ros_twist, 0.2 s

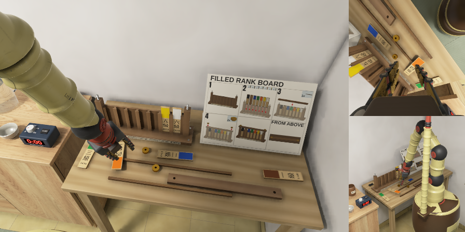R 488 -55 915, 38 -4 -92, -72 62 -33, 50. Base. Camera 21 -310 1605, 69 10 -72, 15 -99 0

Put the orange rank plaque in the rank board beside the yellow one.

twist: {linear: {x: -0.022, y: 0.035, z: -0.032}, angular: {x: 0.24, y: 0.34, z: -0.58}}
gripper: {position: 0.050}
cmd_vel: {linear: {x: 0.000, y: 0.000}, angular: {z: 0.00}}
